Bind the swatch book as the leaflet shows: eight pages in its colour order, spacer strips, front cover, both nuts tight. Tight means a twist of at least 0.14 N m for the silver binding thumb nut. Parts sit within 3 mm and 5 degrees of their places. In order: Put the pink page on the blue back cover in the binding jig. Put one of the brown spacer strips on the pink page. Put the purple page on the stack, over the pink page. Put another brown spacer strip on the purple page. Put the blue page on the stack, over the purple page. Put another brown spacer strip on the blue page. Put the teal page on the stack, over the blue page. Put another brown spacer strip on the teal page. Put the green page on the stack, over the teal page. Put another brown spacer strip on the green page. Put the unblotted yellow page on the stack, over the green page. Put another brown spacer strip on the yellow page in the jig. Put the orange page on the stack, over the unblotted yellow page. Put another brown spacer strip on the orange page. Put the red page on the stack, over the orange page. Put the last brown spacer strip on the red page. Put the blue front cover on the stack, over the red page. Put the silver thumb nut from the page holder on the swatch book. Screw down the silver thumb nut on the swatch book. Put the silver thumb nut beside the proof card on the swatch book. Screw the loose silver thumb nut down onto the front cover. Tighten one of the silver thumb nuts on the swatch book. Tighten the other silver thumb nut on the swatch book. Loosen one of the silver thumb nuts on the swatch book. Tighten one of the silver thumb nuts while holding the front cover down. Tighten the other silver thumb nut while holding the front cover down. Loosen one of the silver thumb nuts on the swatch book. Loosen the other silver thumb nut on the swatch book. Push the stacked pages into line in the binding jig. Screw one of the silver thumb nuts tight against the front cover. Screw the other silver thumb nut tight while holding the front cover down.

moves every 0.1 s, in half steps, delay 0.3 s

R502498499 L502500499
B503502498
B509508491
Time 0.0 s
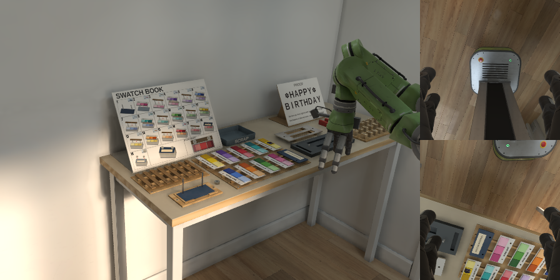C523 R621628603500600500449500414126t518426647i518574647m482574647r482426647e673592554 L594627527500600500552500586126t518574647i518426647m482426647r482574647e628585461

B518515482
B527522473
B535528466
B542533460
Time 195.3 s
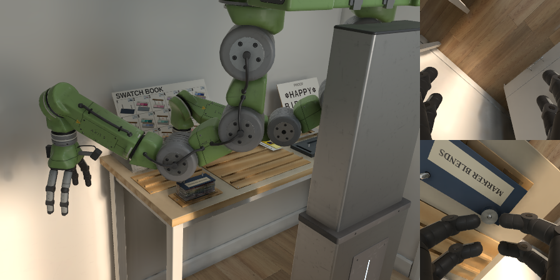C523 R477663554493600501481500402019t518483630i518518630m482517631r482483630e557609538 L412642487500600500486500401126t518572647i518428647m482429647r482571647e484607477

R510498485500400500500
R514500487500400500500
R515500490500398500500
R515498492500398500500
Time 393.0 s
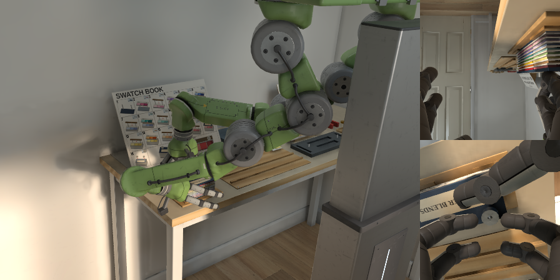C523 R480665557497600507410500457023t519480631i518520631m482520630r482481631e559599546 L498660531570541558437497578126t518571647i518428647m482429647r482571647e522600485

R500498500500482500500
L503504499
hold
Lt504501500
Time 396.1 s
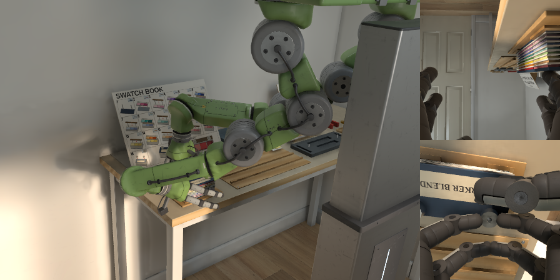C523 R478666556495600505432500427014t519485630i518515630m482506630r482495631e558599546 L498660531570541558437497578126t519571647i518428647m482429647r482571647e522600485

hold
Lt503502499
hold
hold
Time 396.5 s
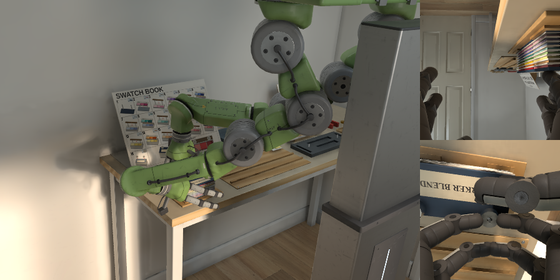C523 R478666556495600505432500427013t519486630i518515630m482505630r482495630e558599546 L498660531570541558437497578126t519572647i518428647m482429647r482571647e522600485

R503498499500502500500
R504498500500516500500 Lt503500500
R506498501499530502500
R506498501499536502500 L505506498
R506498501500538500500 Lt504499500
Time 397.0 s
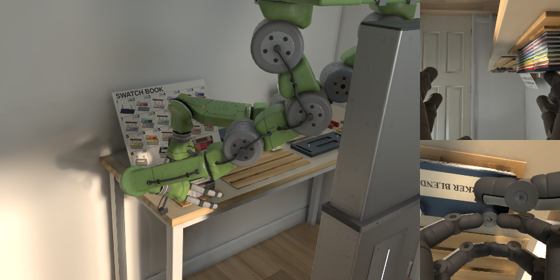C523 R478666556495600505431500427013t519486630i518515630m482505630r482495630e558599546 L498660531571541558437498578126t518573646i518428647m482429647r482571647e522600485

R506498501500538500500 L504504500
R506498501500538500500 L503504499
R506498501500538500500
R506498501500538500500 Lt503498501
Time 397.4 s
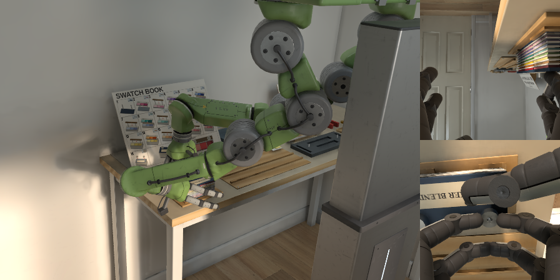C523 R479666557496600506416500446013t519486630i518515631m482505630r482495630e558599546 L498660531570541558437497578126t518573646i518428647m482429647r482571647e522600485

R506498501500538500500
R505498498500536500500 Lt503497502
R503498499500524500500 L504506500
hold
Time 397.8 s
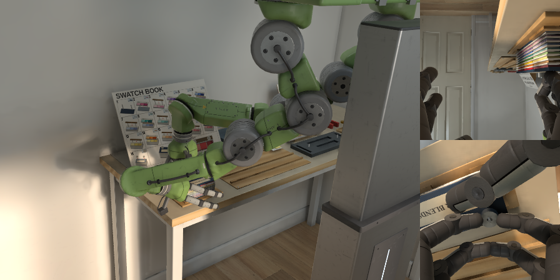C523 R480666558498600507404500471013t519486630i518515631m482505630r482495630e558599546 L498660531570541558437497578126t519573646i518428647m482429647r482571647e522600485

Lt503497501
L505506498496500495500
hold
R502500501500500500500
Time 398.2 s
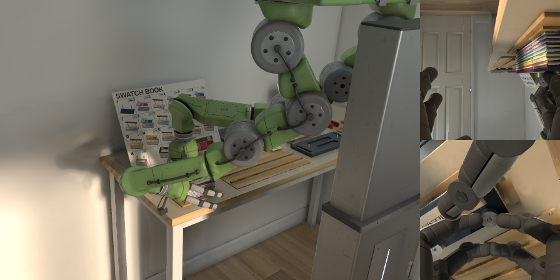C523 R481666558500600507401501488013t519486630i518515631m482505630r482495630e558599546 L497660531570541558437497578126t518572647i518428647m482429647r482571647e522600485

Lt504496501
hold
hold
R502498501500500500500
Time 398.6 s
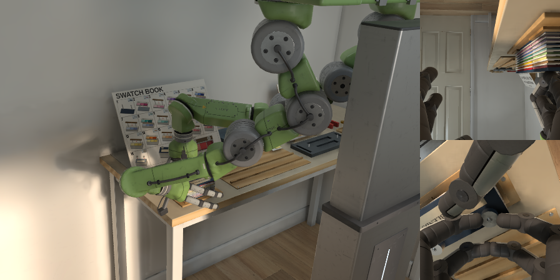C523 R481666558500600507401501487013t519486630i518515630m482505630r482495630e558599546 L497660531570540559437497577126t518572647i518428647m482429647r482571647e522600485

Lt504496501
Rm500479484 Lt504496500
Rm500480484r500521483
Rt499515490i500478486m500481485r500520484
Rt499508496i500488495m500491494r500509494 Lt504495501
Rt501500500i500499500m500503500r500497500
R502500501t501499500i500501500m500504500r500496500 L505506498t504494502
Rt501498500i500502500m500505500r500495500
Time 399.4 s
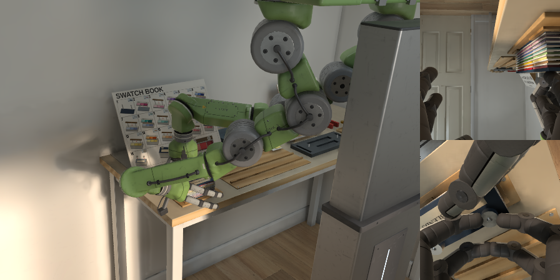C523 R481666558500600507401501487013t519486630i518515631m482505630r482495630e558599546 L497660531570540559437497578126t518573646i518428647m482429647r482571647e522600485

Rt500498499i500502499m500504500r500496500
Rt500497499i500503499m500504500r500496500 Lt504494502
Rt499493500i500507499m500512500r500489500
Rt499496500i500506500r500489500
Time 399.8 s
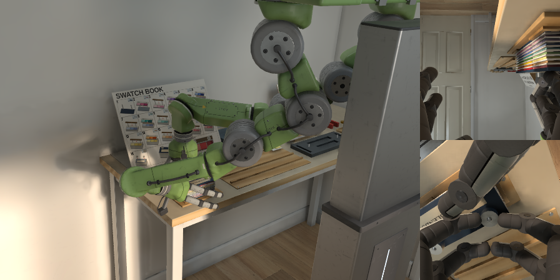C523 R481666558500600507401501487017t519484631i518516631m482509630r482492630e558599546 L497660531570540559437497578126t518572646i518428647m482429647r482571647e522600485

Rt499499500i500502500m500508500 Lt504494502
Rt500502500i500498500m500503501r500497500
hold
Lt504494502
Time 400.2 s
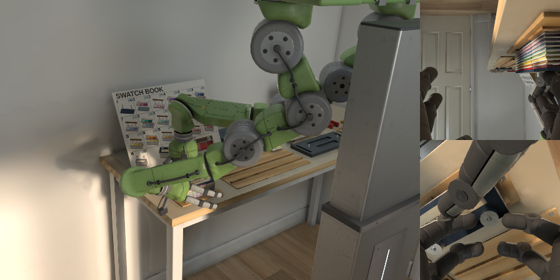C523 R481666558500600507401501487028t519478630i518522630m482518630r482482630e558599546 L497660531570540559437497578126t518572646i518428647m482429647r482571647e522600485

Rm500499500
hold
Rr500501500
R501498498m500499500
R500498496r500500501
R500498496501502503500t500505500i500496500m500495500r500504500
Rr500505500
R503500499500500500500i500496500m500495500r500505500
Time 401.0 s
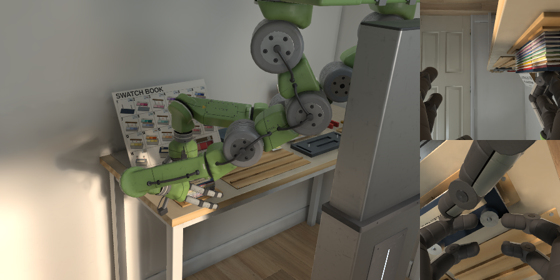C523 R481666558500600507401501487024t519480630i518520630m482520631r482480630e558599546 L497660531570540559437497577126t518572647i518428647m482429647r482571647e522600485

Rt500498500i500496500m500495500r500505500
Ri500496500m500495500r500505500
Ri500495500m500495500r500505500
Ri500501500m500495500r500505500
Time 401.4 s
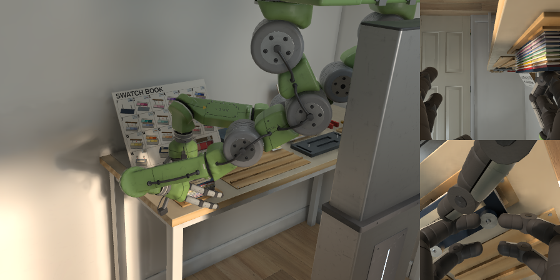C523 R481666557499600507401500488017t519483631i518516630m482516631r482484630e558599546 L497660531570540559437497577126t519572647i518428647m482429647r482571647e522600485

Rm500495500r500505500
Rm500495500r500505500
Rm500495500r500505500
R502498501t500506498i500494498m500495497r500504497
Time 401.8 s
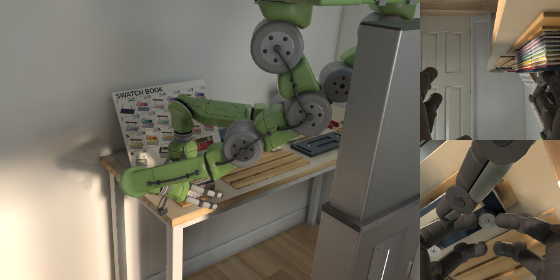C523 R481666557499600507401500488017t519481631i518514631m482510631r482489631e558599546 L497660531570540559437496577126t519572647i518428647m482429647r482571647e522600485

Rt500512495i500485492m500487491r500513491
Rt500504500i500499500m500498499r500503499
Rt500506497i500493496m500491495r500509495
Rt500512494i500485491m500484490r500516490 Lt503494502
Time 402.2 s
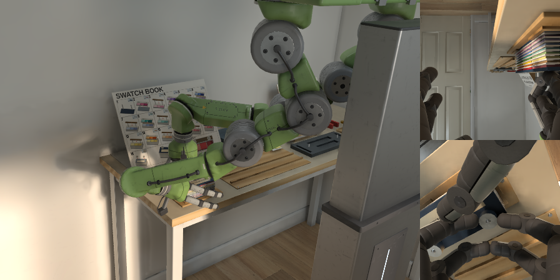C523 R481666557499600507401500488017t519482630i518515630m482506631r482493631e558599546 L497660531570540559437497577126t519572647i518428647m482429647r482571647e522600485

Rt500516490i500478485m500478483r500522483
hold
Rt499516490i500477485m500478483r500522484
hold
L505508498
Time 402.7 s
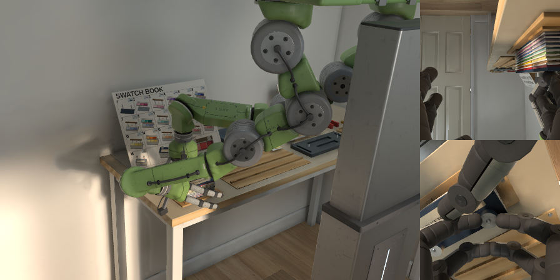C523 R481666557499600507401500488013t519485630i518514630m482505630r482495630e558599546 L497660531570540559437497577126t518572647i518428647m482429647r482571647e522600485

hold
hold
R502498501500506500500 Lt504495501
R504498502500514500500
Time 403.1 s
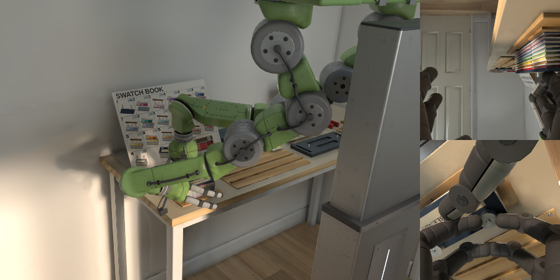C523 R481666557499600507401500488013t517485630i518514630m482505630r482495630e558599546 L497660531570540559437497577126t518571647i518428647m482429647r482571647e522600485

R506498501500520500500
R506498501500522500500
R506500501500520500500
R506500501500518500500 Lt505495502
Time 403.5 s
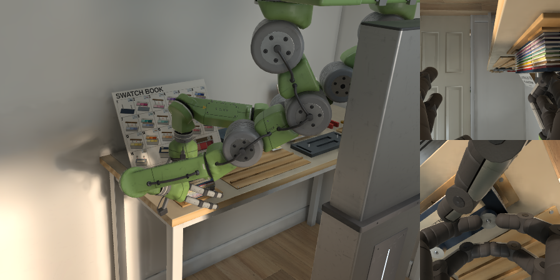C523 R481666557500600507400500495013t517485630i518514630m482505630r482495630e558599546 L497660531570540559437496577126t518571647i518428647m482429647r482571647e522600485

R504498500500514500500
Lt505495501
R502500501 Lt505496501
hold
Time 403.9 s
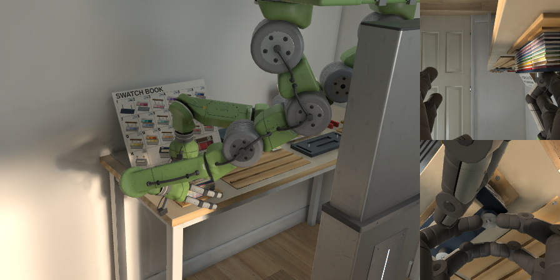C523 R482666557500600507400500509013t517485630i518514630m482505630r482495630e559600546 L497660531570540559437496578126t518571647i518428647m482429647r482571647e522600485

Lt505496501
R502500501500496500500 L507506499
R501500503500490500500i499477484
R499500502500486500500i499477485 Lt505496501
R499498502500484500500i498477485
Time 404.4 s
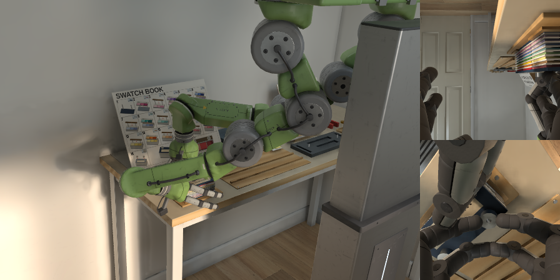C523 R482666557501600507401500510013t517485630i518514630m482505630r482495630e559600546 L497660531570540559437496578126t518572647i518428647m482429647r482571647e522600485

R500498500500484500500t501516490i498477485 L505506498
R500500500500486500500i498477484
R500500500500490500500i498477484
Ri498477484
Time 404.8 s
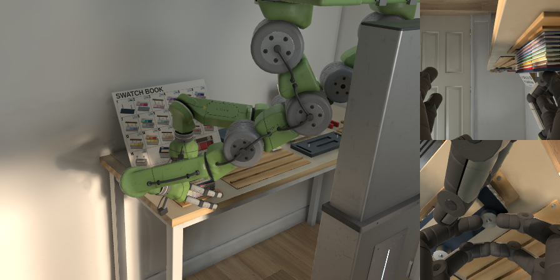C523 R482666558500600507400500501013t517485630i518514630m482505630r482495630e559600546 L497660531570540559437496577126t519572647i518428647m482429647r482571647e522600485

Ri498477484
Ri498477484 L505506498
Ri498477484
R503500499500502500500t501515491i498477484
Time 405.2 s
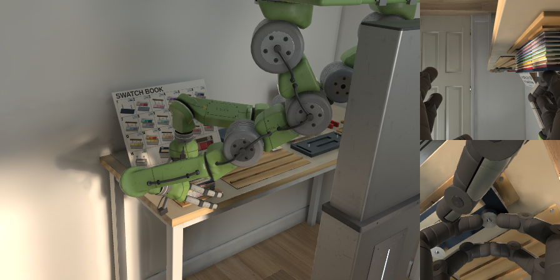C523 R482666558499600507400500494013t518485630i518514630m482505630r482495630e559600546 L497660531570540559437496578126t519572647i518428647m482429647r482571647e522600485

R503500499500510500500i498477484 Lt504497501
R504500500500514500500i498477484
R504500500500516500500i498477484
R504500500500516500500i498477484
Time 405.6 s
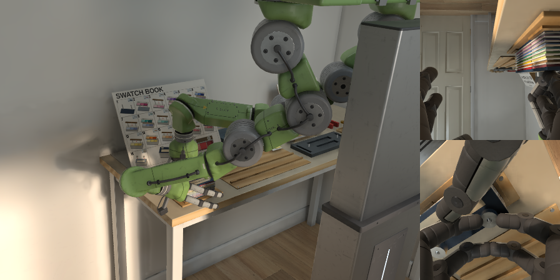C523 R482666558500600507400500496013t518485630i518514630m482505630r482495630e559600546 L497660531570540559437496578126t519571647i518428647m482429647r482571647e522600485

R503500499500514500500i498477484
R503500499500510500500i498477484 Lt503497501
Ri498477484 L505506498
R503500499500502500500i498477484
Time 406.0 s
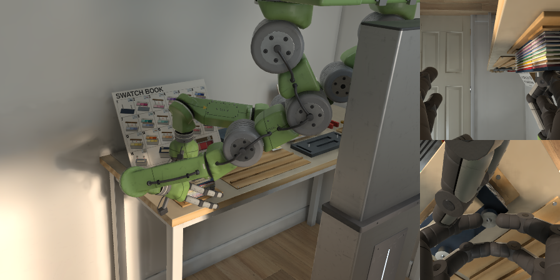C523 R482666558500600507400500507013t519485630i518514630m482505630r482495630e559600546 L497660531570540559437497578126t519572647i518428647m482429647r482571647e522600485

Ri498477484
Ri498478485m500478484r500521485
Rt500507496i499488494m500489494r500511494
Rt500499500i500499500m500499500r500501500
Ri500501500m500501500r500499500
Rt500498500i500502500m500501499r500499499
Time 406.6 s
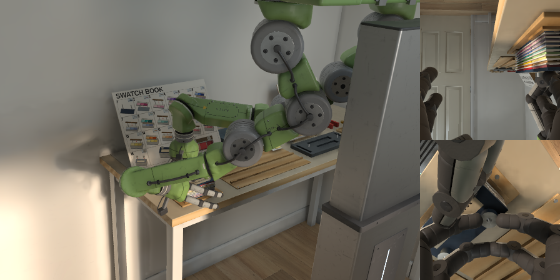C523 R482666558501600507401500510013t519485630i518514630m482505630r482495630e559600546 L497660531570540559437497578126t518572647i518428647m482429647r482571647e522600485

Rt500498500i500502500m500501499r500499499
Rt500497500i500503500m500503499r500497499
Rt500493500i500507500m500512500r500488500
R500498500t499496500m500512500
Rt499500500i500503500
Ri500498500
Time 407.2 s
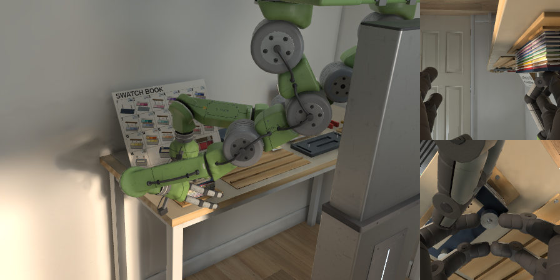C523 R482666558501600507401500511019t519482630i518517631m482508630r482492630e559600546 L497660531570540559437497578126t518572647i518428647m482429647r482571647e522600485

Lt503497500
hold
hold
L505504498
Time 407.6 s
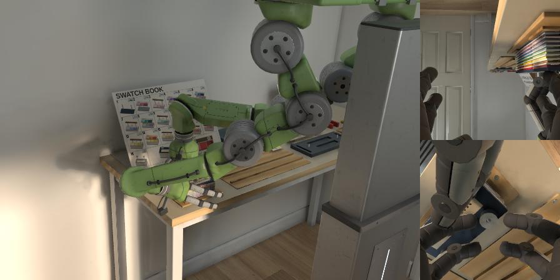C523 R482666558501600507401500510025t518480630i518521631m482519630r482481630e558600546 L497660531570540559437497578126t518572647i518428647m482429647r482571647e522600485

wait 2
R502490501500488500500 L505506498t504496502
R499482502500476500500
R496486500500462500500
R494496499500450500500 Lt504495502
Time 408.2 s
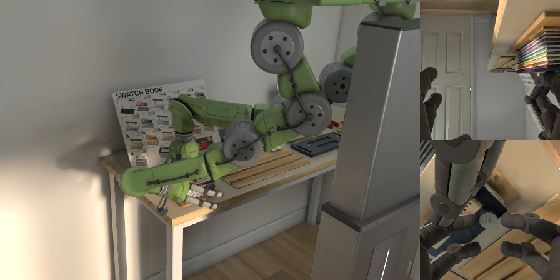C523 R482666558501600507400500509023t518480630i518520631m482520630r482481630e559600546 L497660531570540559437497578126t518572646i518428647m482429647r482571647e522600485

R492504498500436500500
R490510497500426500500
R492510494500430500500
R494508495500442500500
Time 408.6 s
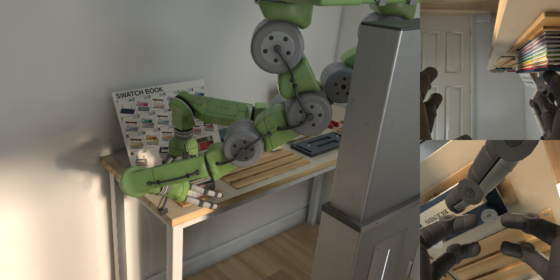C523 R481664558498600507403500477023t518480630i518520631m482520630r482481630e559599546 L497660531570540559437497577126t518572647i518428647m482429647r482571647e522600485

R497502496500456500500 Lt504496501
R499500497500470500500 L505504498
R501500498500484500500
hold
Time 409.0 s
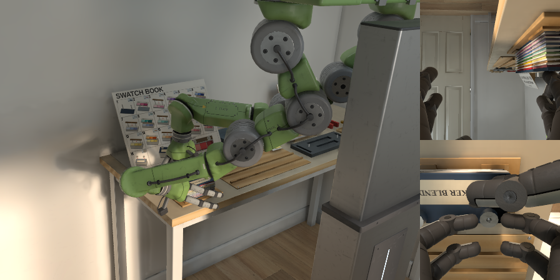C523 R479666557496600505425500434023t518480630i518520631m482520630r482481630e558599546 L497660531570540559437497577126t518572647i518428647m482429647r482571647e522600485

L505506498t503496501
hold
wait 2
R501498498t500503500i500497500m500497500r500502500
Rt500506500i500495500m500495500r500505500 Lt503496501
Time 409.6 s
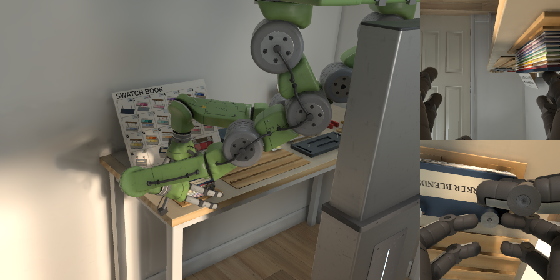C523 R478666556495600505432501427023t518480630i518520631m482520630r482481630e558599546 L497660531570540559437497578126t518572647i518428647m482429647r482571647e522600485

Ri500495500
Rt500499500i500495500m500495500r500505500
Ri500500499m500495500r500505500
Ri500500499m500495500r500505500
Rm500495500r500505500
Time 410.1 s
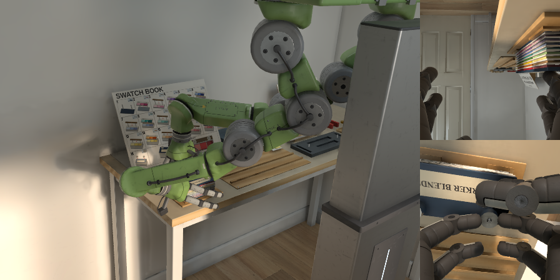C523 R478666556495600505432501427016t518484631i518516631m482515630r482485630e558599546 L497660531570540559437497578126t518572647i518428647m482429647r482571647e522600485

Rm500495500r500505500
Rm500495500r500505500
Rm500495500r500505500 Lt504495501
Rt500508497i500491496m500493495r500507495
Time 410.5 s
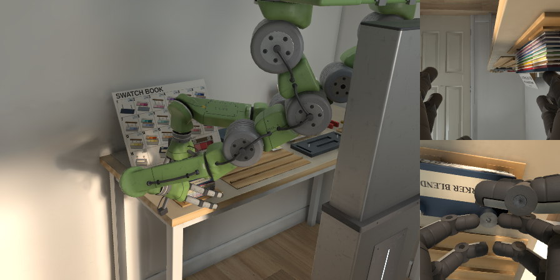C523 R478666556495600505432501427018t518482631i518516630m482510630r482490630e558599546 L497660531570540559437497578126t518572646i518428647m482429647r482571647e522600485

Rt500514493i500482490m500485489r500515489
Rt500517490i500477485m500479483r500520483
Rt500515491m500480485r500520485
Rt500516491i500476485m500480486r500520486
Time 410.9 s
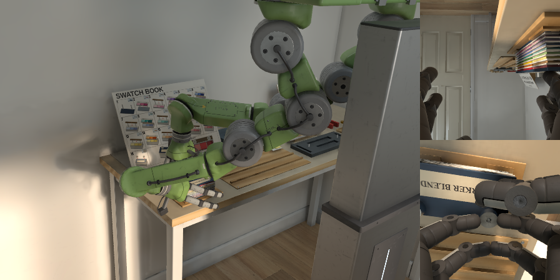C523 R478666556495600505432501427014t518484630i518515630m482506630r482494630e558599546 L497660531570540559437497578126t518572646i518428647m482429647r482571647e522600485

hold
hold
R504500502499516502500
R505500503499530502500
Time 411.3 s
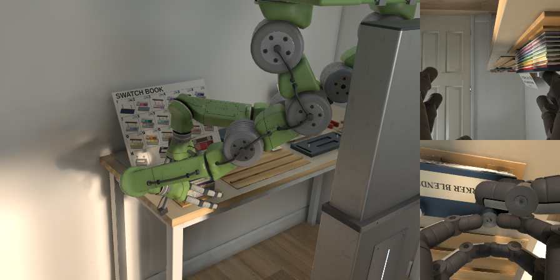C523 R478666556495600505432501427013t518485630i518514630m482505629r482495629e558599546 L497660531570540559437497578126t519572646i518428647m482429647r482571647e522600485

R505500503500536500500
R505500503500536500500 Lt503495502
R505500503500536500500
R505500503500536500500
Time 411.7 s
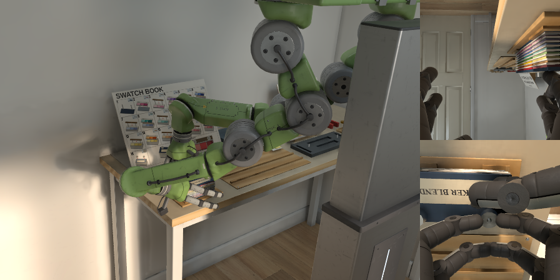C523 R479666556495600505422500437013t518486630i518514630m482505629r482495629e558599546 L497660531570540559437497578126t519572646i518428647m482429647r482571647e522600485

R505500503500536500500
R506500501500536500500
R506500501500536500500
R506500501502536501500 Lt503496501
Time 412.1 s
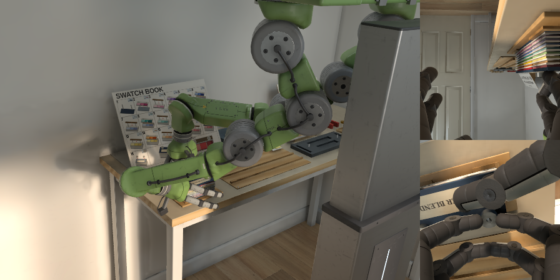C523 R480666557497600506408500460013t518485631i518514630m482505629r482495629e558599546 L497660531570540559437497578126t519571647i518428647m482429647r482571647e522600485

R506500501502536501500
R507500499500536500500
R507500499500536500500
R507500499500534500500
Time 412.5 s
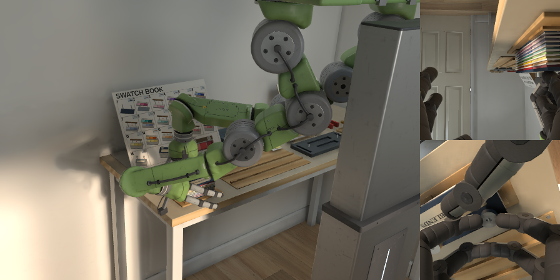C523 R481666558499600507401500486013t518485631i518514630m482505629r482495629e558599546 L497660531570540559437497577126t518571647i518428647m482429647r482571647e522600485

R504500500500522500500
hold
hold
Rt501512493i500482489m500484489r500516490
